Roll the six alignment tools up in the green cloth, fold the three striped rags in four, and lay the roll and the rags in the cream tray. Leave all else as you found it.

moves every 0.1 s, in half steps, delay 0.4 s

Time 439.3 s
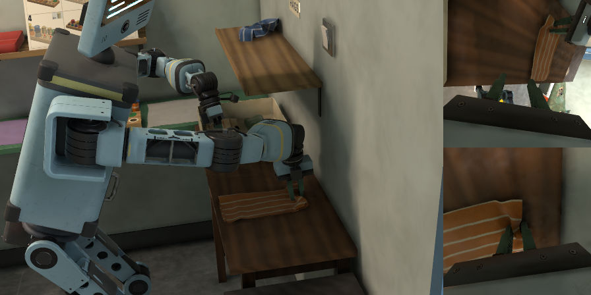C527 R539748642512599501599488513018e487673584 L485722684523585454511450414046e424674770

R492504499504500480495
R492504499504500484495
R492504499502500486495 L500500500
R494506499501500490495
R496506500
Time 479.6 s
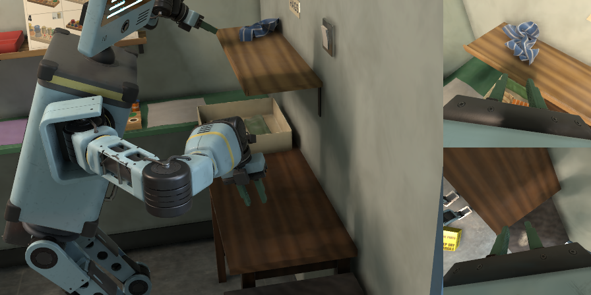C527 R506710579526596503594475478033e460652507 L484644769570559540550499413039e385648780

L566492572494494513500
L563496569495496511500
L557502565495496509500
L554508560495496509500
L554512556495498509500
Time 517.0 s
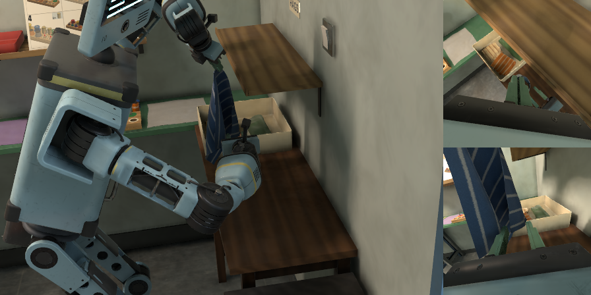C527 R496709680488512599599500512037e477696555 L486657691531580552570518431002e446604736

hold
hold
hold
hold
hold
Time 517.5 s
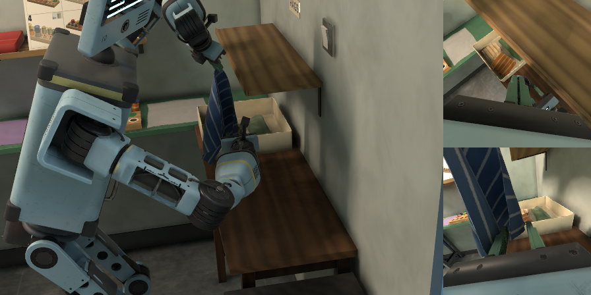C527 R495709685488512599599500512037e477696558 L486657691531580552570518431002e446604736

hold
hold
hold
hold
hold
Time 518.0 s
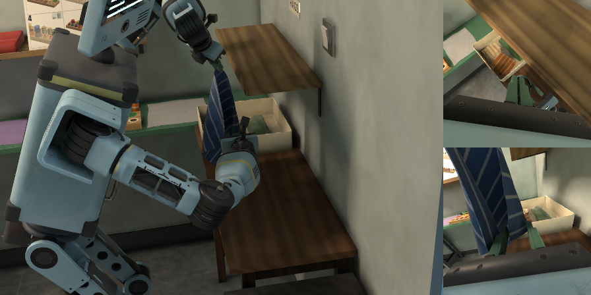C527 R495709684488512599599500512037e477696558 L486657691531580552570518431002e446604736

hold
hold
hold
hold
hold
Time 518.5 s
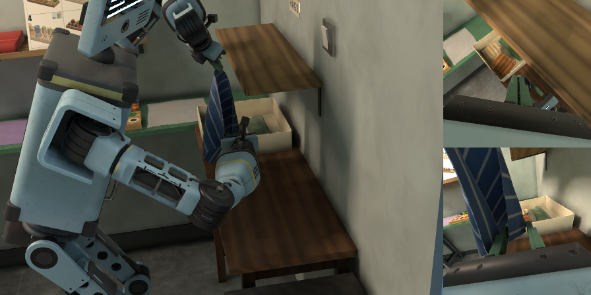C527 R495709684488512599599500512037e477696558 L486657691531580552570518431002e446604736

hold
hold
hold
hold
hold
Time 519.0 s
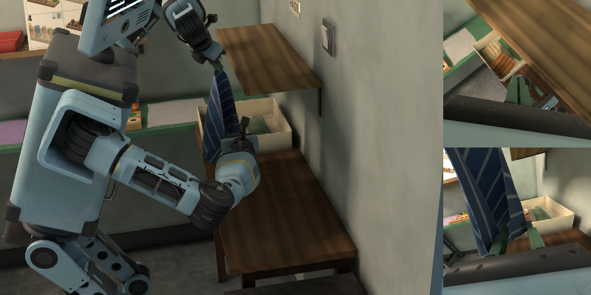C527 R495709684488512599599500512037e477696558 L486657691531580552570518431002e446604736

hold
hold
hold
hold
hold
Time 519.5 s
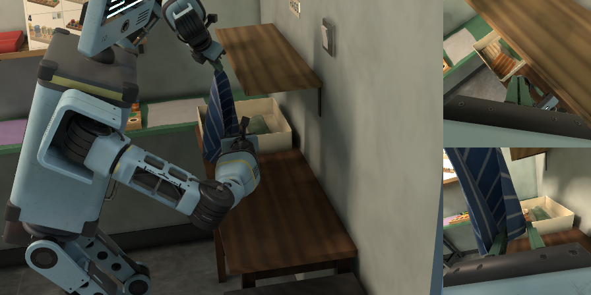C527 R495709684488512599599500512037e477696558 L486657691531580552570518431002e446604736

R502502496500516500497
R505504492500530500492
R503502490502532502500
R503502492502530500492
R503502494500526500500
R503500494500520500492
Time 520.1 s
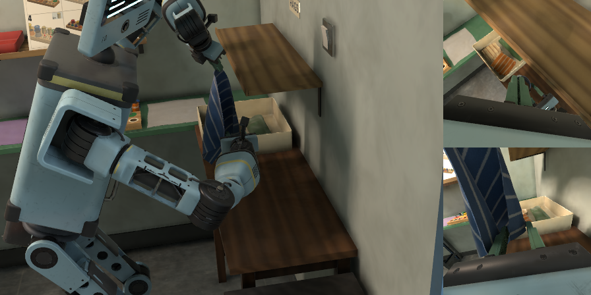C527 R495710684493512599600500507034e478695557 L486657691531580552570518431002e446604736

R500500496500514500500
R500500498500508500500
hold
hold
R500502500500500500495
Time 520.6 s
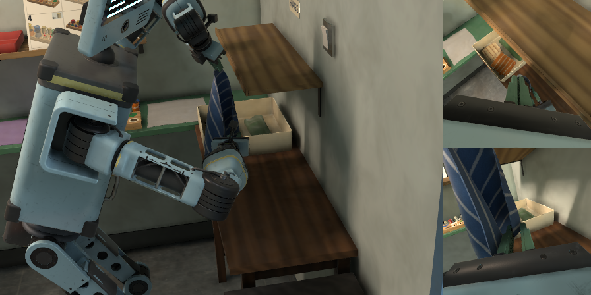C527 R496710682520512597598500480013e482686554 L486657691531580552570518431002e446604736

hold
R500500500
R500500500500500500497
hold
R500500500500500500506
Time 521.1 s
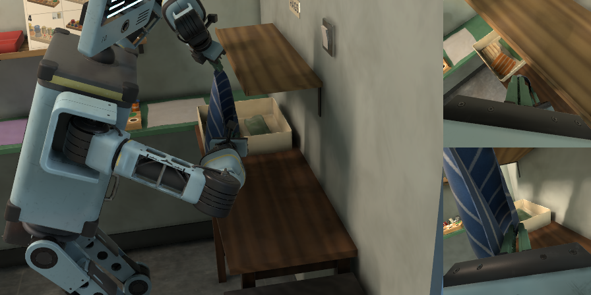C527 R496710682522512597598500478006e482686555 L486657691531580552570518431002e446604736

hold
R500500500500500500495
hold
hold
hold
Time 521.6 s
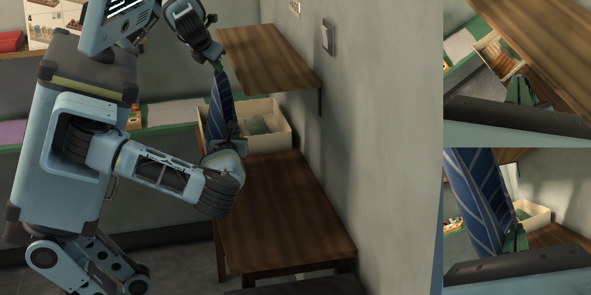C527 R496710682522512597597500478006e482686555 L486657691531580552570518431002e446604736

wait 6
R504498484496494498500 L502500486496504500500
R510496467492488495500 L504500468494508499500
R518494446487480492500 L504500450492514497500
R522492434485474492500 L505502438490516497500
R522492428483474490500 L505502434488518497500
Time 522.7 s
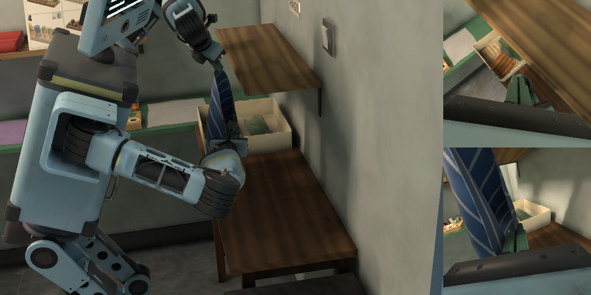C527 R496711682521512597598500478002e482685553 L486657691531580552570517431002e446604736

R522494428483474490500 L505502434488518499500e511494473
R524490432485474490500 L505500436488516497500
R524490434485476488500 L505500438488516497500
R523490436485476488500e495472473 L505502440488516497500
R525490438485478488500 L505500442490514497500
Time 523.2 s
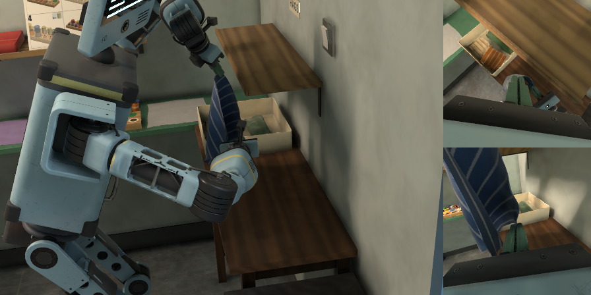C527 R501708665503524597600491499002e479679539 L487657676539583539560509420002e450603729

R525490438485480486500 L503502442490514499500
R527490439486482482500 L503504442492514499500
R529490439484486480500 L502504444492512497500
R529490441483488476500 L502504444492512497500
R531490443481488474500 L500506444492512499500
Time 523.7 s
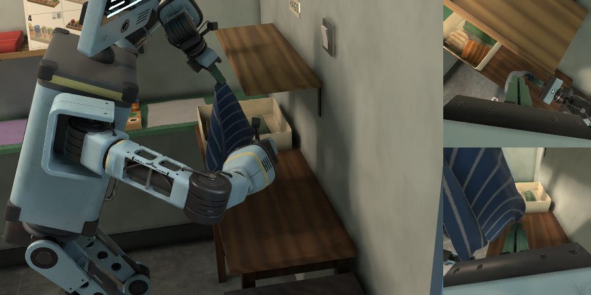C527 R508705648486537592596482522002e477673531 L489657660546585525548500412002e454604722

R532488445481490474500 L500506446492512499500
R532486445481490474500 L502506448492510497500
R530486449481490474500e497462488 L502508450492510497500
R529486455483488474500e499464492 L501508452492510499500
R529486459482486478500 L501508454494510499500
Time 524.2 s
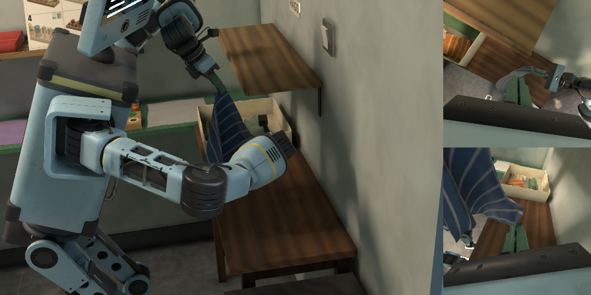C527 R515702632484554583586467538002e476665526 L489659644549586514538493408002e457605713

R528482463482486480500 L501510456494510497500e505502474
R526482467482484482500 L503512458492510497500
R526480467482482482500 L503512458492512499500
R526478469482482484500 L503512460492512499500
R526476469480482484500 L500516462494510497500
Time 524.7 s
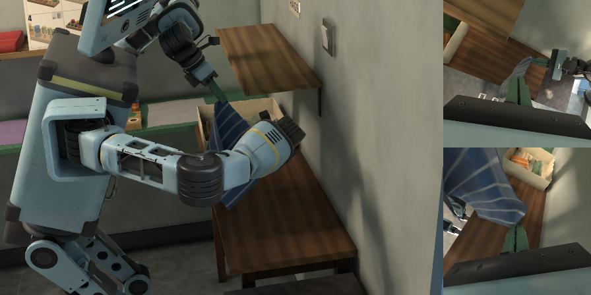C527 R523698619490570571572456553002e476656525 L489661631551586504529487405002e460607705

R525478471479482486500 L500518462494510497500
R525478473479480486500 L500518464494510499500
R523478474477480485500 L502518466494508499500
R523478478477480485500 L502518468494506499500
R522480482479480486500 L502518468496506500500
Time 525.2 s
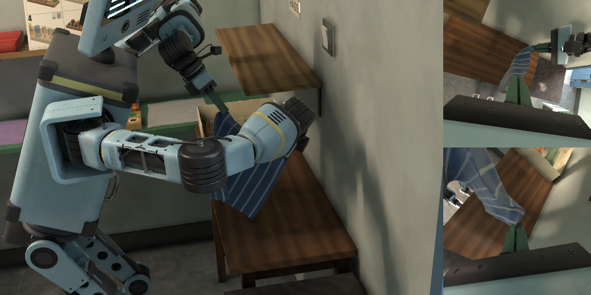C527 R530692610492582556554456572002e479649528 L489665620553585493519480404002e462610700

R520482486479480488500 L501520470
R519484490479482488500 L501520472498502500500
R519484492477482487500 L501520474
R519486494477482489500 L501520474
R517486494477482489500 L503522476
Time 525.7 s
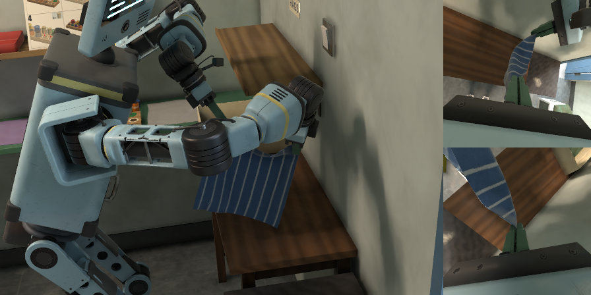C527 R536687604495592538534466588002e481643535 L490670611552584486513476404002e465614694

R517488494477482489500 L501522476
R517488494477482491500 L500522478
R515488496477482491500 L502522480
R513490495481484492500 L504520484e508522485
R508494497485488494500 L501514488e511530489
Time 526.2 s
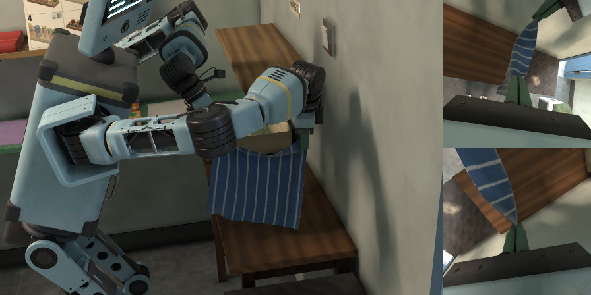C527 R541683602499598519517481597002e484638542 L490675604552584485513475404002e466617689

R504498498 L499506494
hold
L500500500
L500500500
hold
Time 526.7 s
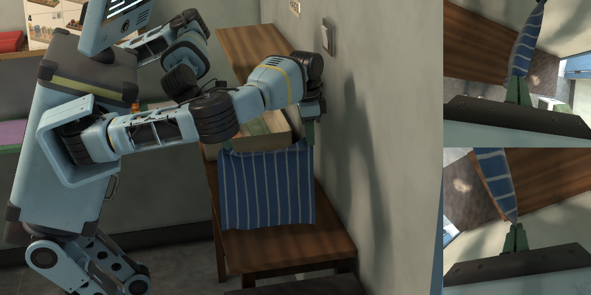C527 R544680601505600500501500600002e485634550 L490680599552584485513475404002e468623684

hold
hold
hold
hold
hold
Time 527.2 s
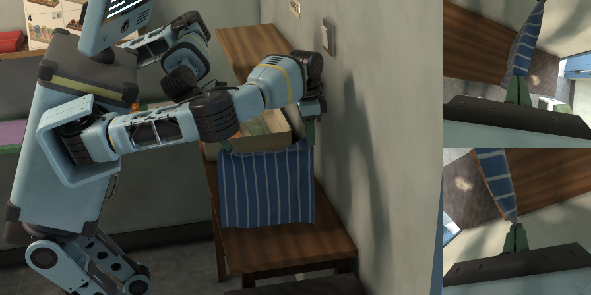C527 R544681601505600500501500600002e485634550 L490681599552584485513475404002e468623684

hold
hold
hold
hold
hold
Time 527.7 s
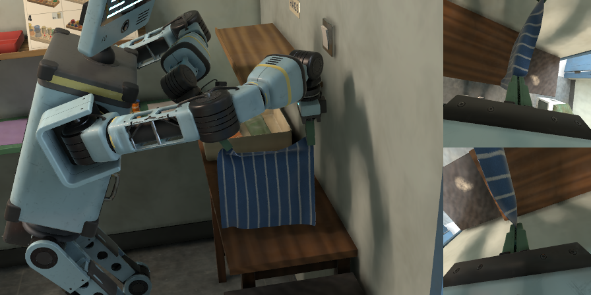C527 R544681601505600500501500600002e485634549 L490680599552584485513475404002e468623684

hold
hold
hold
hold
hold
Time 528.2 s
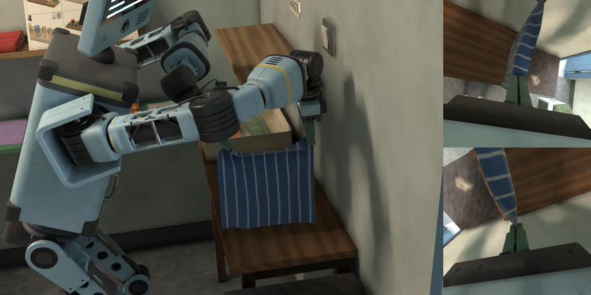C527 R544681601505600500501500600002e485634549 L490680599552584485513475404002e468623684

hold
hold
hold
hold
R504512504 L504512504
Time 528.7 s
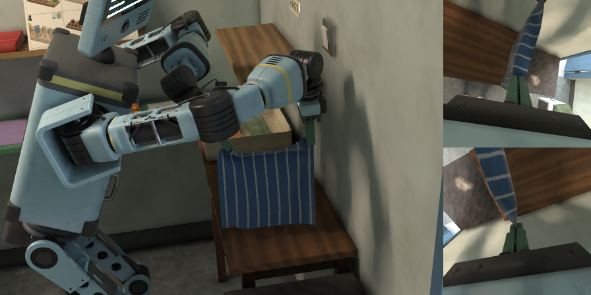C527 R544681601505600500501500600002e485634549 L490680599552584485513475404002e468623684

R509528511 L507528511
R511544523 L508544521498500500500
R510554535502500500500e511520527 L507552531
R505558547504500500500 L503556543496500500500
R497558558506498501500 L500558552
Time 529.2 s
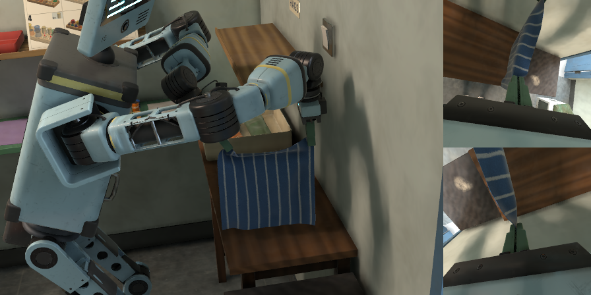C527 R545682601505600500501500600002e485634550 L491682600552584485513475404002e468623684

R495558566506498501500 L497558562496500500500
R494558570508500501500 L494558568e505520559
R492558570510500501500 L492558568496500500500
R490556567512500499500 L491558563
R491558565514500500500 L491558561498500500500
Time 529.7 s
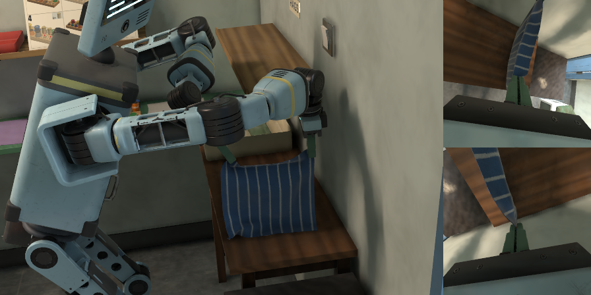C527 R546699615504600504500496600002e489642560 L492698612553583483512472405002e472631696

R491558563516500502500 L491558561498500500500
R491558565516500502500 L491558563496500500500e494534556
R490556567516500502500 L493556564e492530557
R490554567518500502500 L493554564498500500500e488534555
R491554565520500502500 L491554563e485536559
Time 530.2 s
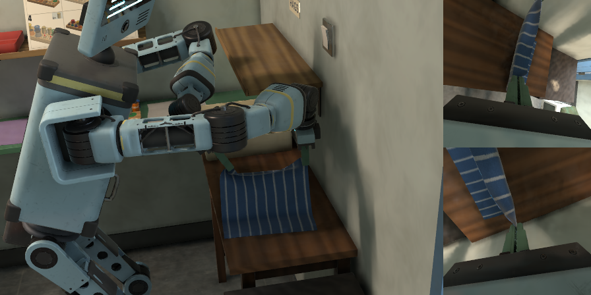C527 R544715633503599515501485599002e491653569 L489714630553582480512470406002e472640712

R490550567520498502500 L491550563498500500500e481530560
R488554569520498502500 L491552565e477534562
R490542569520500502500 L493542564498500500500e473528561
R491532565518500502500 L493532564e464532566
R491522561516500502500 L491522561e458532572
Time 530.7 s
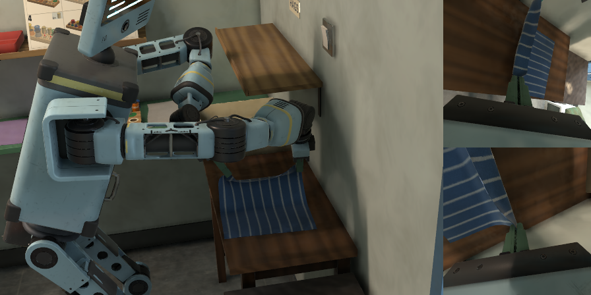C527 R542729651501595531501469595002e489665579 L487729647553582478512467406002e468649728

R491510561516500502500 L491512559e452528571
R489506559514500502500 L492506555e448526567
R492504555512500501500 L492504551e447522562
R493504543510502501500 L493502542e457516545
R497500530508502501500 L497500530e468510531
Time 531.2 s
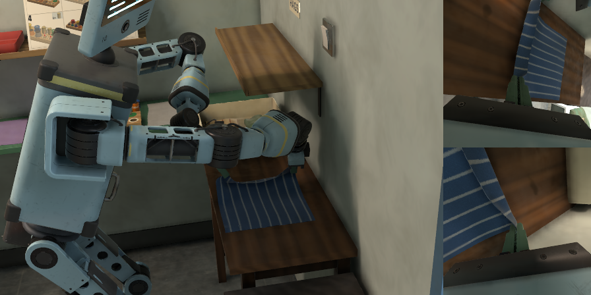C527 R539737669499589546502454589002e486673592 L485737664553582478512466407002e458657746

R498500514 L500500514
R500500504 L500500504
hold
hold
hold
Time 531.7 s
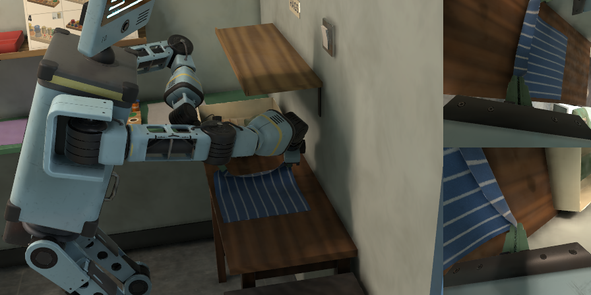C527 R538738679498585553503447585002e482675601 L484737674553582478512466407002e448661757

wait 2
R501490490502500500500 L501492490502500500500
R504480480504500500500 L502482478506500501500
R506474464506500501500 L506472464512500501500
R507472455508498501500 L507470453516500502500e560472432
R508476449508498501500 L508476447520500502500
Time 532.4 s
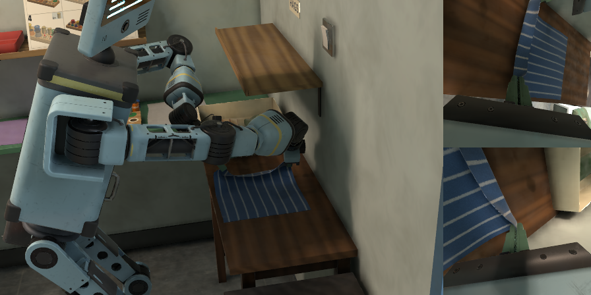C527 R538737679498585553503447585002e483675599 L484737673553582478512467406002e449661756

R508484447508500503500 L508486443522500502500
R508490443508500503500 L509492441524500505500
R509494439506500501500 L509494439526500505500e551484391
R509496439506500501500 L509498439526500503500
R509500441508500501500 L507502438526500503500
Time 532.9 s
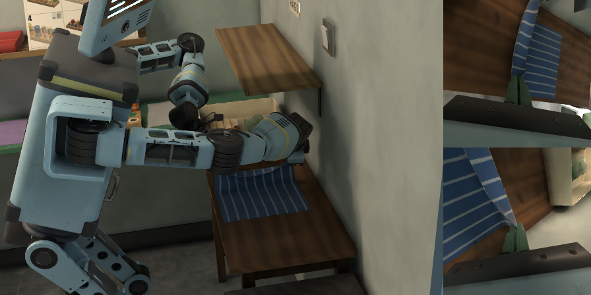C527 R540731667497581558503442581002e487674581 L485731661552585491513482402002e463656738

R508512443508500501500 L507512442524500503500
R508524445508500501500 L508522445522500502500
R508532449506500503500 L510530447520500502500
R508534451506500503500 L510534451520500502500e502520414
R507532457506500501500 L507532458518500502500e497518423
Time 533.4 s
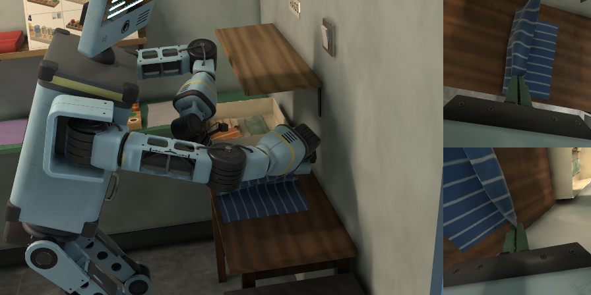C527 R542731650497577563504437577002e487677565 L487731644549586512513506401002e474655709

R504532462 L504528462514500502500
R506528468502500500500 L504526468512500501500
R505528472 L505526474512500501500
R504522480 L504520482508500501500
R501516488 L501514488506500501500
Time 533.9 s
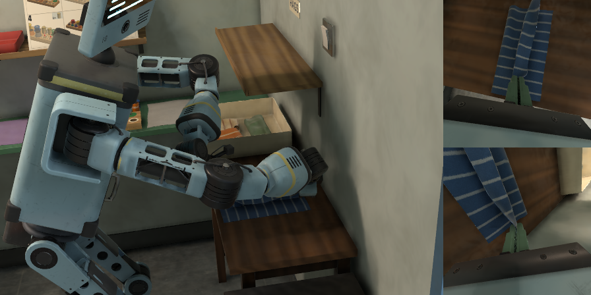C527 R544739638496574568504433574002e484683558 L489739631547584527513523404002e474660687

R500508496 L501508494
hold
hold
hold
R500500500502500500500
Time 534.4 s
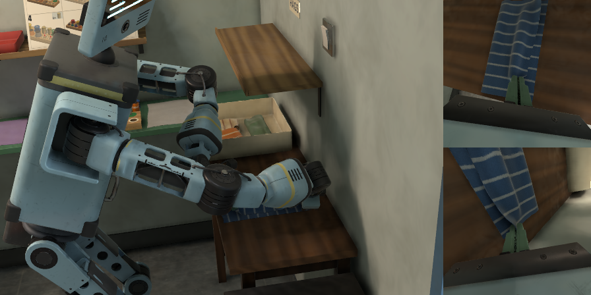C527 R544744633496573568504432573002e483685558 L490744627546582533513531406002e472664679

hold
R500502496 L500504500
R501502494
R501502492 L500504496
R501500490500500500511 L499500492500500500512
R501496488 L499498488
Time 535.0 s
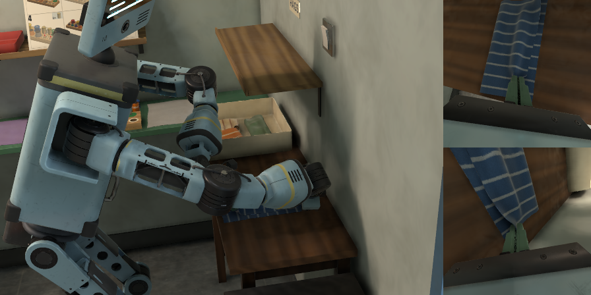C527 R545745633496573568504432573002e483686558 L490744627546582533513530406002e472665678

R502492484500500500513 L500492482500500502510
R502490480 L501488476498500504500
R503488476 L501484474496498504500e497506492
R501484474 L501482476494498503500
R501480470498500500500 L500476482491498505500
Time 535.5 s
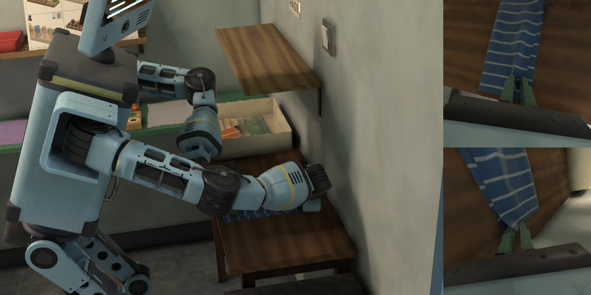C527 R545744630496573568504432573016e482685555 L490744624546583533513530406017e471665676

R500474468494500499500e500476468 L500464486489498509500
R497472472492502499503e502470468 L499458492487498511500
R494472481492504499500 L498458500485498508500
R491472491490512503504 L496460514481498508506
R486474496489522507500 L495460530479498508500
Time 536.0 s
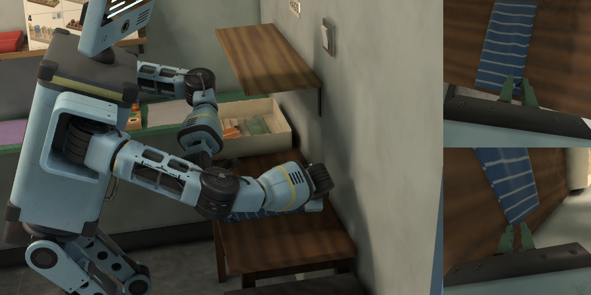C527 R545739622496574567504433574016e482682549 L490738619541587528513525404017e471664677

R486476498489530507504 L493464542479498508505
R486480498489532509500 L493470545479498508500
R490486501491532509500 L495478546479500508500
R494492503489532509500 L495484548479500506500
R495496508489530509505 L494490550479502506505
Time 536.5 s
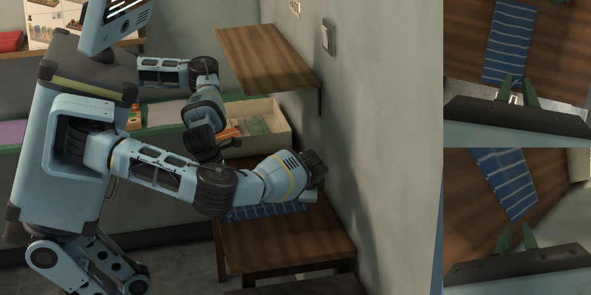C527 R542732619503580559518441579027e481674540 L489727624533593512513508401027e474659693

R494496513489530509500 L494492552479502506500
R494498517489530509500 L494494554479502506500
R494498521489532509500 L496492554479502506500
R493498523489532509504e515476528 L496492556479500506503
R493498525489530509500e516476534 L496494556479500506500
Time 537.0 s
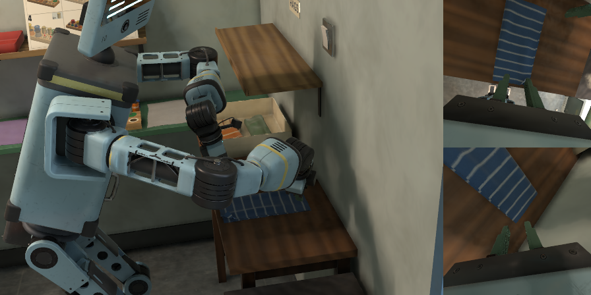C527 R540730620511586550543451575032e482669538 L488722636528596495513491401032e473659713

R495498528489530509500 L495496558481502504500
R495500530489532509500 L495496558483502504500e447500579
R495500528489532509503 L496498556484502502504e443500574
R495500526489530509500 L498498554486500500500e444502564
R495504526487530509500 L498500554488500501500e443504558
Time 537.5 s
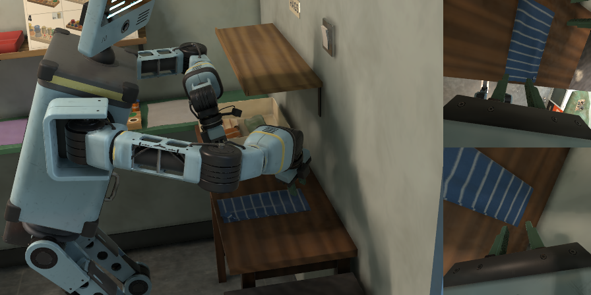C527 R538730627516592535569464562036e486663547 L487720652523594475513471405035e460662743

R497506526489530509500 L498500554488500499500e442502554
R497510528489530509500 L498504556488500499504
R497518526489530509500 L498506556490500499500
R501520528489530507500 L498506554490500499500
R503524528487530509500 L498508552492500499500
